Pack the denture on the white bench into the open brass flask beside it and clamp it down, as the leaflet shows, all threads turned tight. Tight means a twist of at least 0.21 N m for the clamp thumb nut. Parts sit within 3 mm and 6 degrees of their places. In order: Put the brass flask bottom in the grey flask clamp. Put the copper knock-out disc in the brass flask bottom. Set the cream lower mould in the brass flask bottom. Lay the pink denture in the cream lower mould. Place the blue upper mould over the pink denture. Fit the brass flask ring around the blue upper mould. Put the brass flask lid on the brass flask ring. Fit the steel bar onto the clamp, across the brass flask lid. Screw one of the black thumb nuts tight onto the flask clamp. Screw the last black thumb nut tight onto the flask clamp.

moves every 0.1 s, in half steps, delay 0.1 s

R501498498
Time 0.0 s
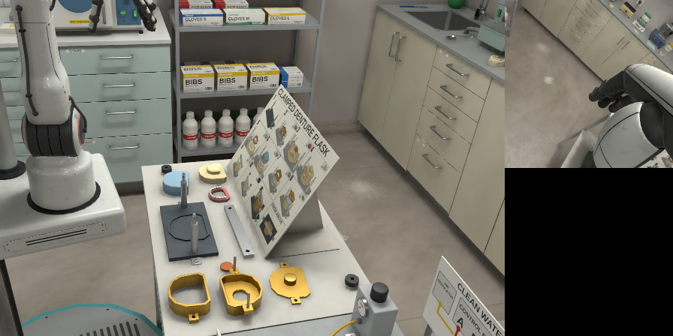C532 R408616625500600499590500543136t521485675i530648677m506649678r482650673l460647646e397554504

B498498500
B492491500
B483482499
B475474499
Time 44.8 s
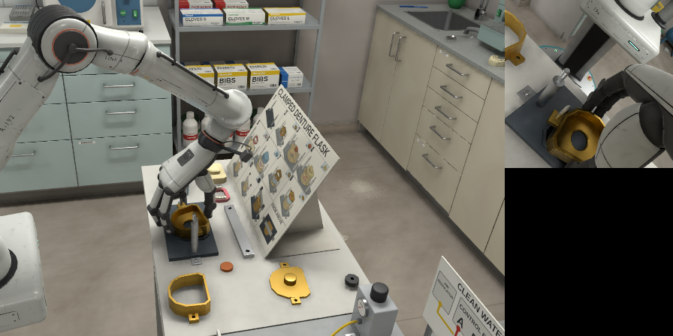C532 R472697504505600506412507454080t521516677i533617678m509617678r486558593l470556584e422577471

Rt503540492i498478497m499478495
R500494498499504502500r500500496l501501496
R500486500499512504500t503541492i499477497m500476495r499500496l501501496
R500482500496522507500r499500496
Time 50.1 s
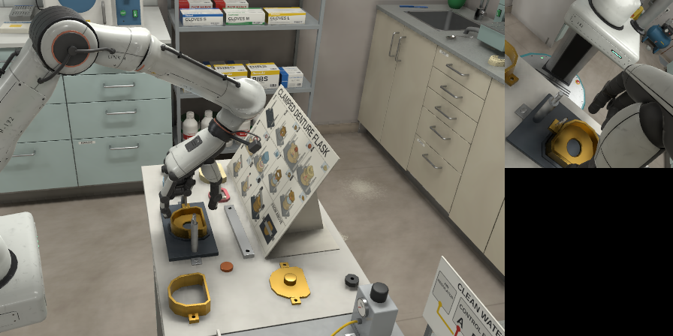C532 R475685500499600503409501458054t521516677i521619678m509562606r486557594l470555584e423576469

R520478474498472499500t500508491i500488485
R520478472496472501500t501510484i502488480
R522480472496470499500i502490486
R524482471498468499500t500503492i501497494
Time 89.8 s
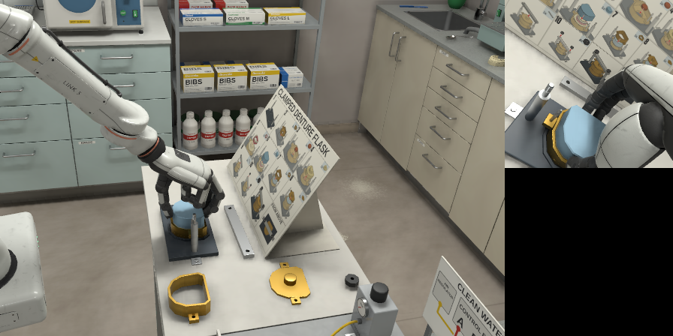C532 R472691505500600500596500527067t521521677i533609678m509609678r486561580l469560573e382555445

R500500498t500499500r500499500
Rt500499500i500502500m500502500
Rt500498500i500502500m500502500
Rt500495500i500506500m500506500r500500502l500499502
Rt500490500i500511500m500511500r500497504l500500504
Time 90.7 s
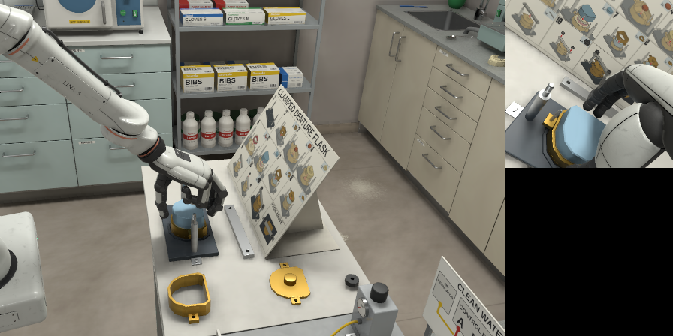C532 R472689505500600500596500527092t521510677i534623678m509623678r486557588l469556581e381555444

R502436493500512500500r500500503l501500502
R500424484500524500500r500500503l501500502
R501428471500542502500r500500503
R504442460499560502500r500500503
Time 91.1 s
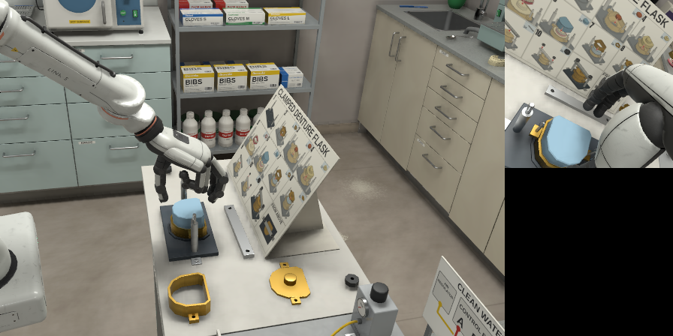C532 R472675501500600501600500508092t521509677i534623678m509623678r486557592l470556584e373554438

R506458453497574503500l500500501
R507470449499582502500
R508482444499588502500
R509490438497592503500
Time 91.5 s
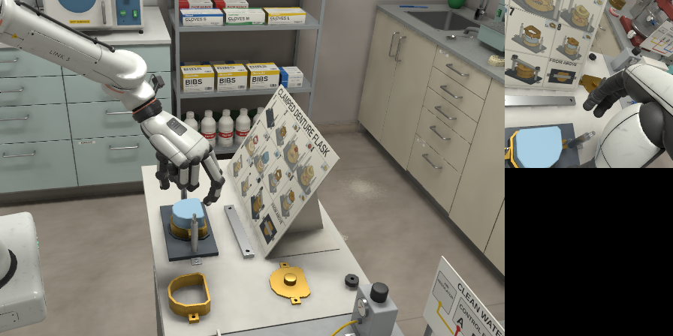C532 R473667491499600502587502450092t521509677i533623678m509623678r486557594l470556585e375554440

R511498437494594501500
R511506437494596501500
R510512435497598503500
R510516433497598503500
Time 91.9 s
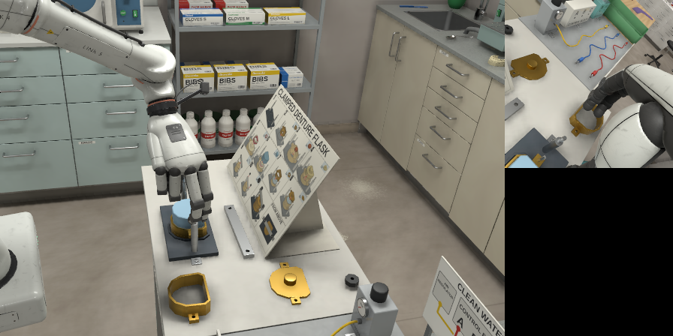C532 R475668477499600502532502405092t521509677i533623678m509623678r486557594l470556585e388556449

R508520434497596503500
R508526434496596501500
R508532434496598501500
R510536435499596502500
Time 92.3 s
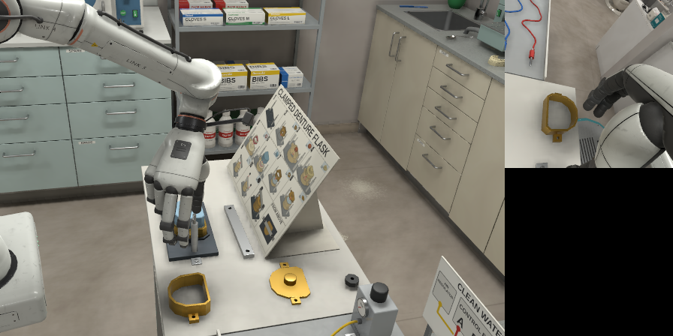C532 R477673464499600501460501408092t521509677i533623678m509623678r486557594l470556585e404561454

R508542436499594502500
R506550434498592500500
R506558443500580500500
R505560453500566500500
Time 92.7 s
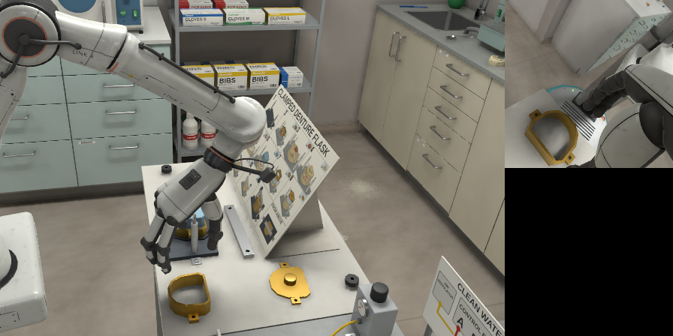C532 R479684451499600501411500454092t521509677i533623678m509623678r486557594l470556585e420568449

R501554471500542500500
R500544485500520500500
R499524494501506498500
R498506499501502498500
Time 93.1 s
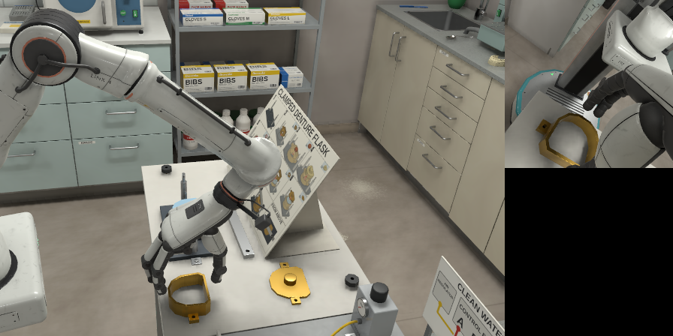C532 R479694447499600501403499474092t521509677i533623678m509623678r486557594l470556585e426572446

hold
hold
R497512497
R497526495
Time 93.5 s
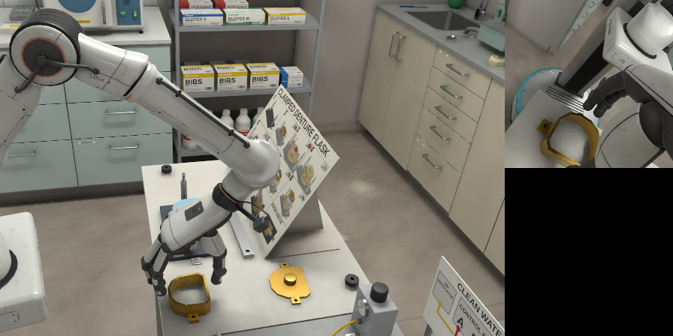C532 R479695447499600501403500474092t521509677i533623678m509623678r486557594l470556585e426572446

R497530497
R498524499
R498512499
R498504499
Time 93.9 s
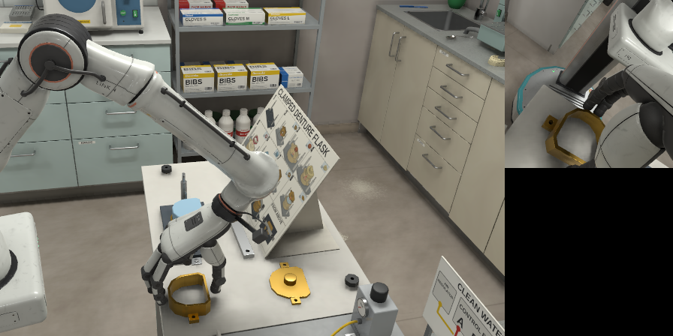C532 R479700447499600501403500474092t521509677i533623678m509623678r486557594l470556585e428574447

hold
hold
Rt500503500i500498500m500497500
R498498500t500505500i500496500m500495500
Ri500496500m500495500
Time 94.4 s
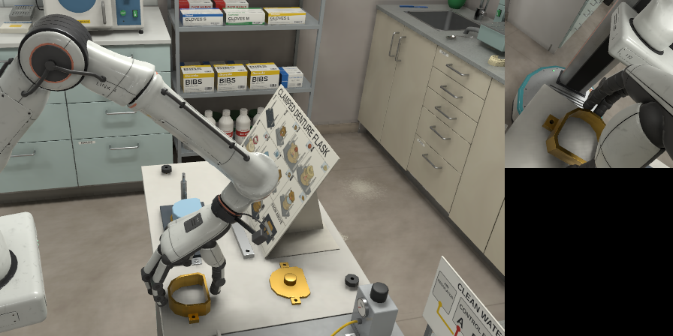C532 R479700447499600501403500474088t521512677i533621678m509621678r486557594l470556585e428574447

Rt500504500i500496500m500495500
Rt500504500i500495500m500495500
Rt500504500m500499500
Rt500499500i500500499
Rt501515499i500494500m500493499r500500498l501500498
Rt502531496i499486499m500485497r500500496l501500496
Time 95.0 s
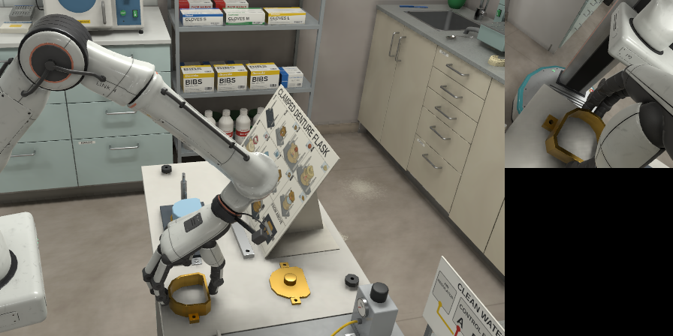C532 R479700447499600501403500474081t521515677i534617678m509617678r486557594l470556585e428574447

Rt503542492i498480498m500479495r500500496
R496494499r500500496l501501496
R490480502t503543491i498478497m499477495r500500496l501501496
R484462510r500500496
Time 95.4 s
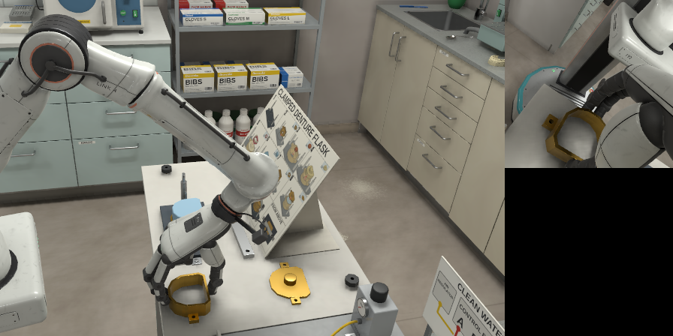C532 R478700447499600501403499474077t522518677i533616678m509616678r486557589l470556580e427573447

R466442529t502542491r499501496l500501497
R450430548498498500500r499501496l500501497
R443422568
R448424579i499478497r500501496l500501497
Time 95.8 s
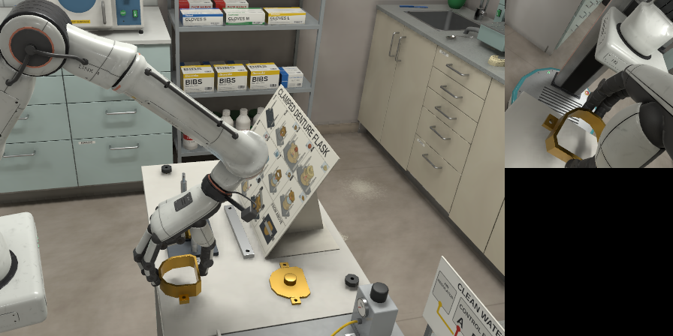C532 R470687455500600501404500473076t522518677i533616678m509615678r486558584l470558576e415566449

R459426591
R472430598
R488438604r500502499l500501499
R501450609
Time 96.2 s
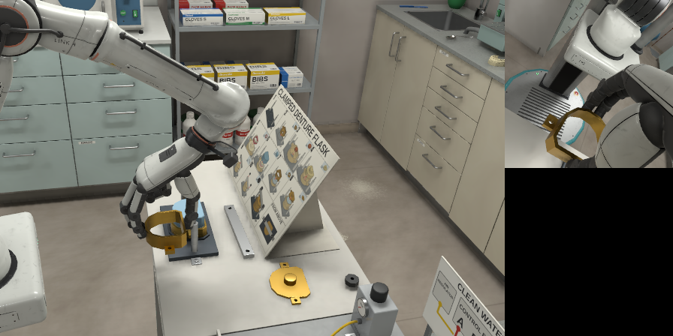C532 R463672475500600500404500473076t522518677i534616678m509615678r486558581l469559573e408563454

R517468613
R529490604502500500500r499502499
R533520587
R529544563
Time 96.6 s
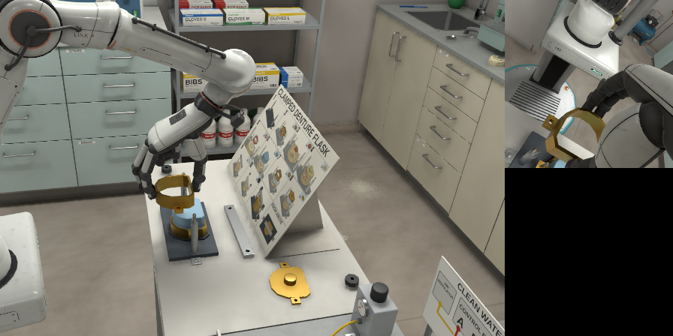C532 R467667498499600499404499473076t522518677i534615678m509615678r486561580l469560573e416570464

R520552536
R510546514
R504526501
R501508498
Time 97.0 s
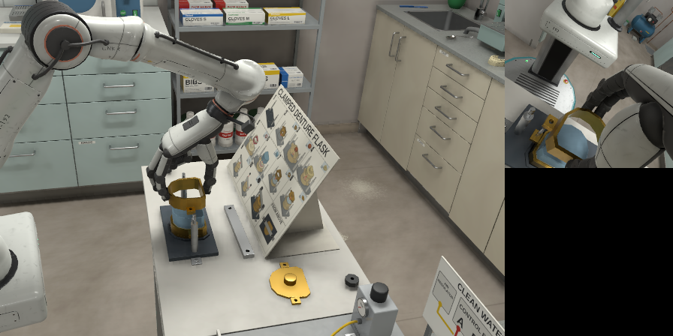C532 R471678505499600499404499473076t522518677i534615678m509615678r486561579l469560573e421575468

hold
hold
R503502495502500500500
R502510493504500499500
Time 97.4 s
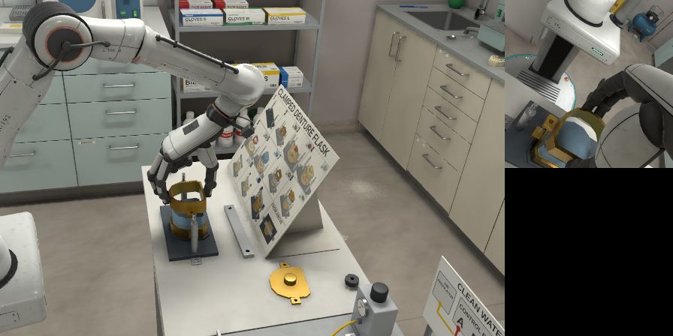C532 R471678505500600500404500473076t522518677i534615678m509615678r486561579l469560573e421575468

R501516496
R500520498
R500524498
R500524498
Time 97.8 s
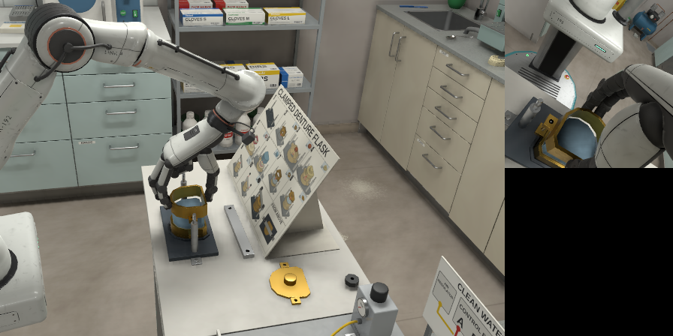C532 R471683505500600501404500473076t522518677i534615678m509615678r486561579l469560573e423576469

R500524498
R500520498
R500516498
R500510498
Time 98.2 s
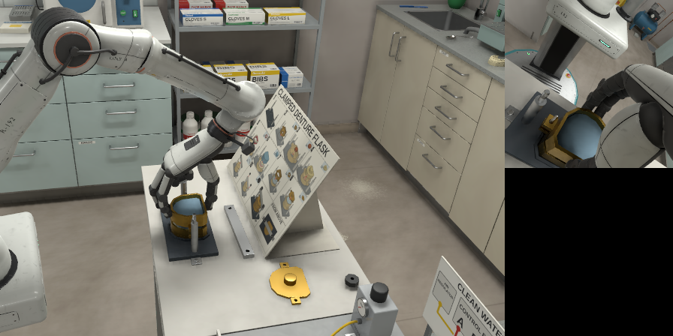C532 R472689505500600501404500473076t521518677i534616678m509616678r486561579l469560573e424578470

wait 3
R498500499t501532494i499483498m500483496
Rt500511499i500494500m500494499
Rt500499500i500501500m500501500
Ri500502500
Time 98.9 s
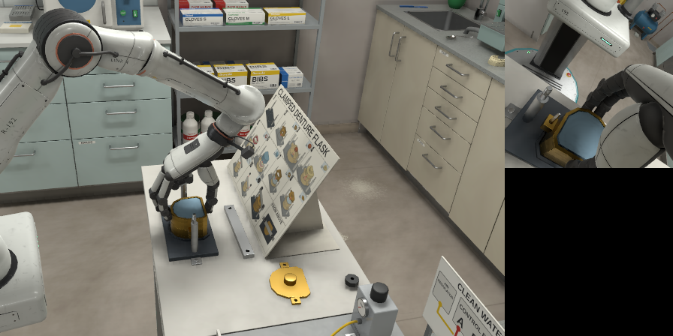C532 R471690505500600502404500473079t522516677i534616678m509616678r486561579l469560573e425578470

Rt500499500i500502500m500502500
Rt500499500i500502500m500502500
R500498498t500494500i500506500m500506500r500499502l500499502
Rt500493500i500506500m500507500r500500505l500500504
Rt500496500i500503500m500504500r500498505l500498505
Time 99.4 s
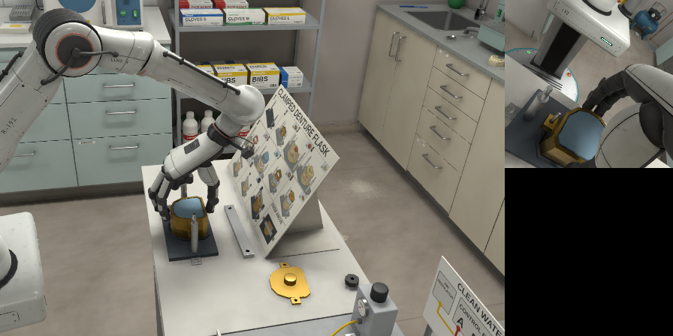C532 R472690505500600502404500473091t521510677i534623678m509623678r486560582l468559575e424578470

Ri500499500m500499500r501495506l501497508
R500496498t500502500m500498500r500497506l502497505
R499484496r500498505l501498504
R497470497l501500502
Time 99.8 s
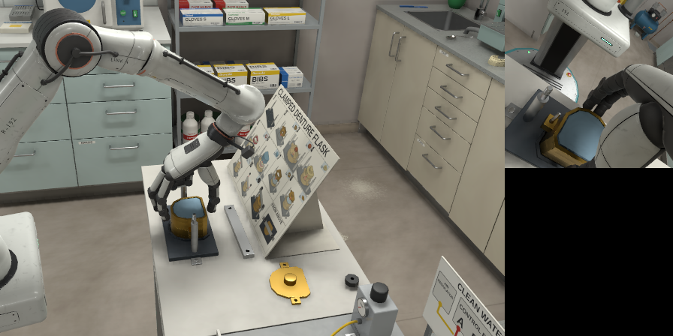C532 R472689505500600502404500473091t521510677i534622678m509622678r486557589l470556582e424577469

R498462499r500500503l500500502
R500464498r500500503l501500502
R500476498
Rr500501502
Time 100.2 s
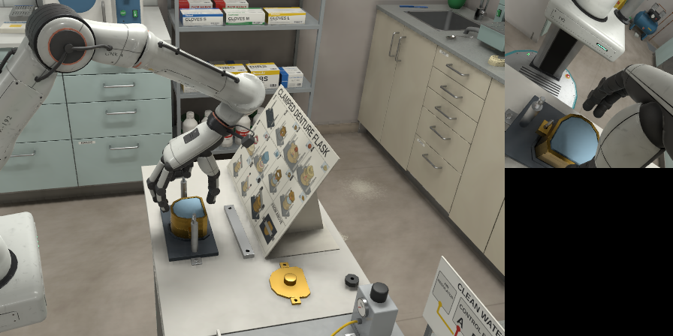C532 R471682505500600502404501473090t521511677i534622678m509622678r486556593l470556584e422575468

hold
hold
R506492482500490500500t500505500i500494500m500494500
R514486465500478500500t500511500i500489500m500489500
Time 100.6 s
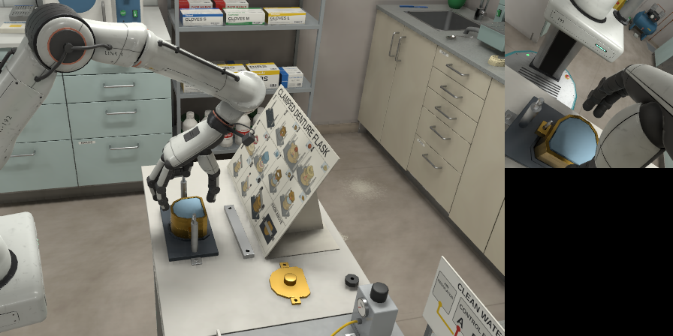C532 R472682504500600502405500470088t521512677i534621678m509621678r486557594l470556585e422575468

R525484444500462500500t500512500i500488500m500488500
R537486428500446500500t500511500i500488500m500488500
R553490418498434499500t500510500i500488500m500488500
R563494416498426499500t500509500i500488500m500488500
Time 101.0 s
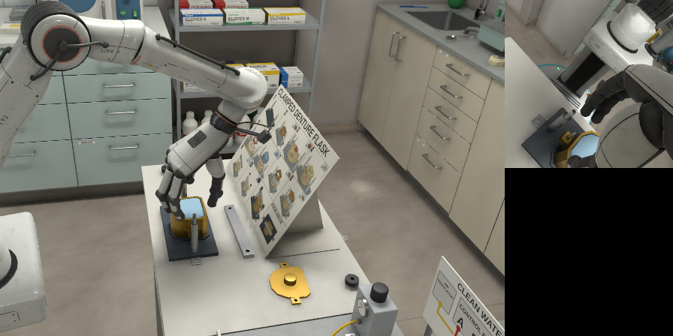C532 R480679490499600503422501437058t522526677i534604678m509605678r486557594l470556585e421573465

R572496419496422499500t500509500i500495500m500495500
R580500424495418497500t500508500i500495500m500495500
R586504432497416497500t500507499i499495499m500495499r500500499l500500499
R590508442497416497500t499500500i500498500m500498500r499500500l500500501
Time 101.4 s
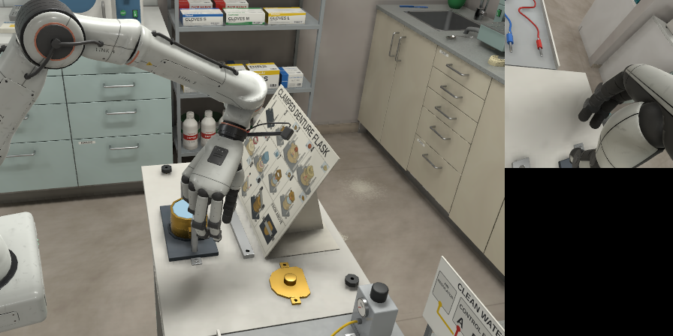C532 R497679474498600502473502404039t522536677i534596678m509596678r486557594l470556584e419571462

R595512451497416497500t500503500i500498500m500498500l501500500
R595518461497420497500t501514497i499494499m500494498r500501497l500500498
R598524471499422494500t500501500i500501500m499500500r501500500l501500500
R594530480499428494500i500502500m500502500r500500501l500500501
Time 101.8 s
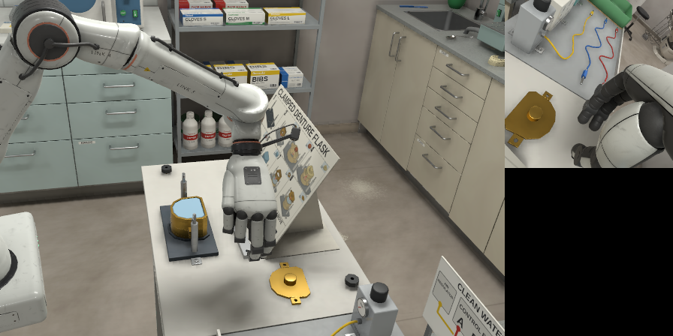C532 R518684465497600500532501405026t522545675i533592677m509592677r486557592l470556583e421571458

R582540489499440496500
R567548497501452496500m500501501
R544548501500468494500
R519538501500486494500
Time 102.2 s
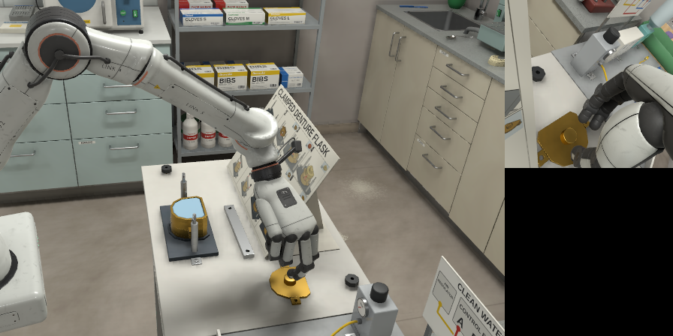C532 R533694464497600499564501423037t521537677i534595678m509596678r486557594l469556585e426575457

R506522500501494496500
R500508500
hold
hold
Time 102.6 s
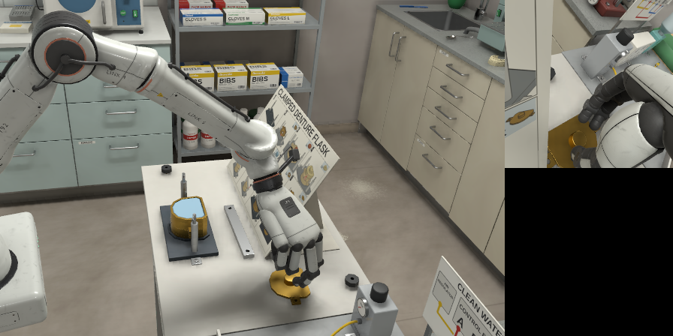C532 R534697464499600499566501425037t521537677i534595678m509595678r486557594l469556585e427575457

hold
hold
R497508497500502500500
R497520497
R499524496500502500500
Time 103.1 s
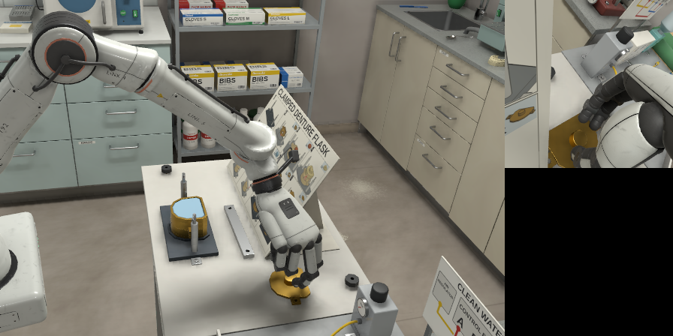C532 R534699464499600499565500424037t521537677i534595678m509595678r486557594l469556585e428576457

R500520498
R498510499
hold
hold
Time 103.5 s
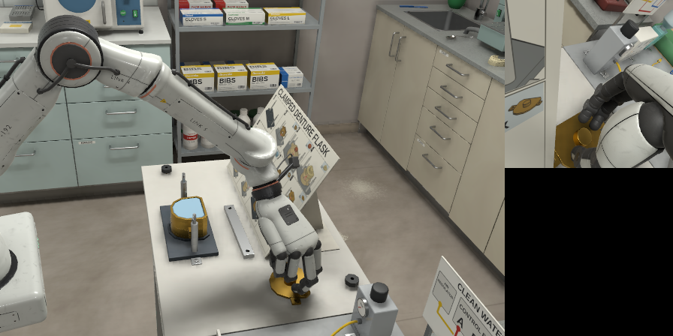C532 R534701463499600500565501424036t521538676i534595678m509595678r486557594l469556585e429577458

hold
Rt500505500i500496500m500494499
hold
Ri500496500m500495500
Rt500505500i500496500m500496500
Rt500505500i500496500m500496500
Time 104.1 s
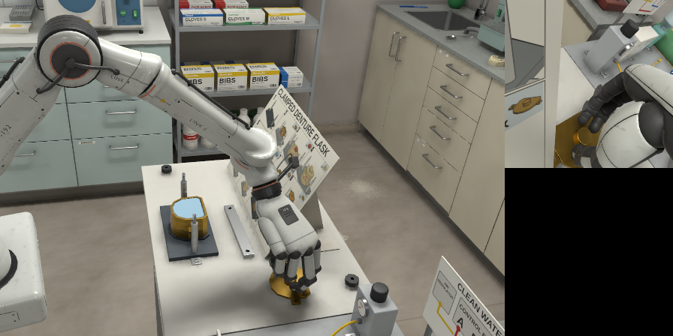C532 R534701464499600500565501424028t521540677i534591678m509589678r486557594l469556585e429577458

Rt500505500i500496500m500495500
Rt500506499i500496500m500496500
Rt500507499i500496500m500501500
Rt500502500i500496501
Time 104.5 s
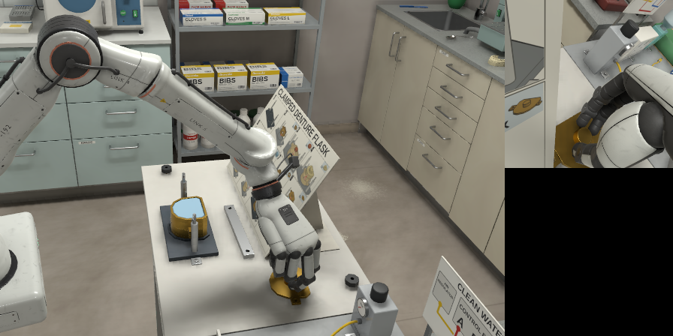C532 R534701464499600500565501424021t521543677i534586678m509585678r486557594l469556585e429577458

Ri500495500
Rt502515496i499494498m500492498r500500498l501500498
Rt503531489i498488494m500485494r500500496l501500496
Rt505543482i496483492m499481491r500500496
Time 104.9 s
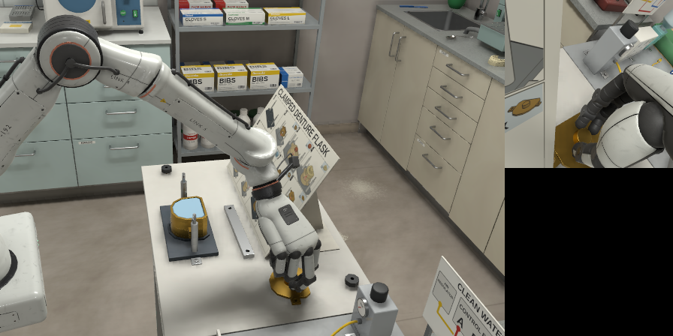C532 R534701464499600500565501424018t521544677i534583678m509584677r486557593l470556584e429577458

Rt505541483m499483492r500500496l501501496
R498490499i496481493m499482492r500500496l501501496
R496468499r500501496
R494436501t504539484m499481491r500501496l500501497
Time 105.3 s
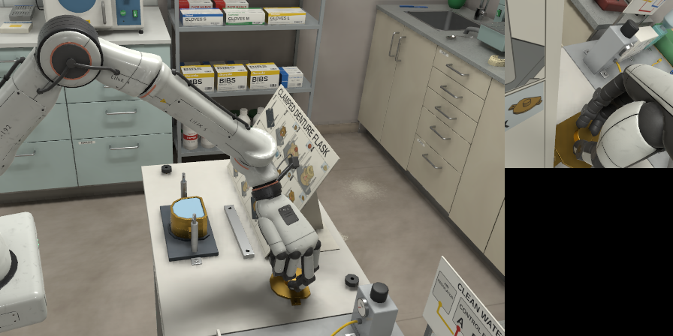C532 R534701463498600499565501424016t521547676i533584678m509584678r486557587l470557579e428576457

R489408505r500501496l500501497
R477390514500498500500
R463388524r500501496l500501497
R449392536500498500500
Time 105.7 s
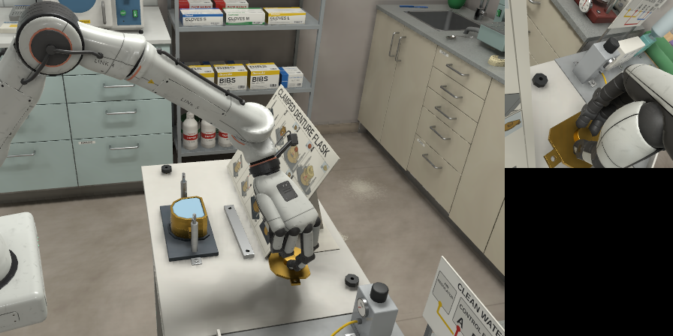C532 R530681466499600500565500424016t521547676i533584678m508584678r486558583l469558575e417568455

R435406544
R422418551500496502500r499502498l500501498
R415434557
R408450561500496502500
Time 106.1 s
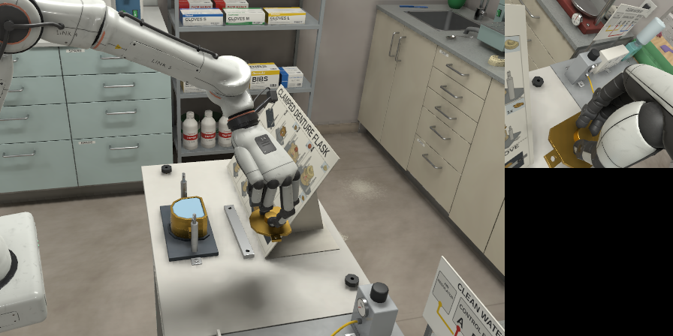C532 R516662476500600500567500426016t521547676i533584678m508584678r486559580l469559573e402560453

R403464564499496502500
R400480567500496502500
R400498567501496504500
R399518565501496504500
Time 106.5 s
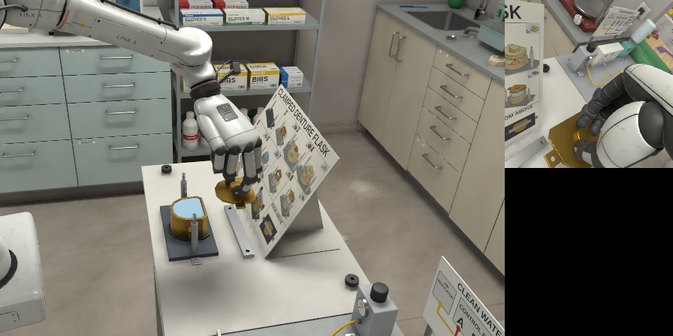C532 R495656490501600499569499427016t521547676i533584678m508584678r485560579l469560572e390557452

R406536561501496504500
R421556553
R438574541500498502500
R459576525
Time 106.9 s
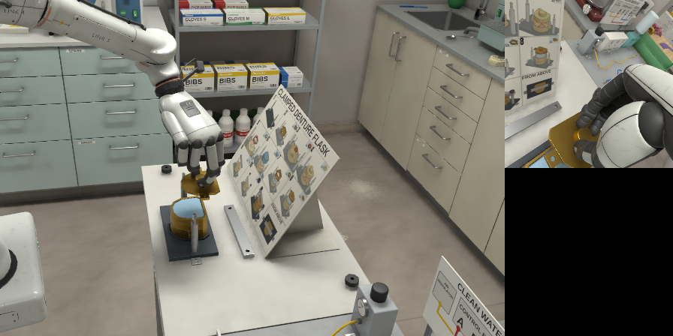C532 R477666503500600499570499429016t521547676i533584678m508584678r485560579l469560572e388557455

R478564512503498503500
R492540502
R497516497
hold
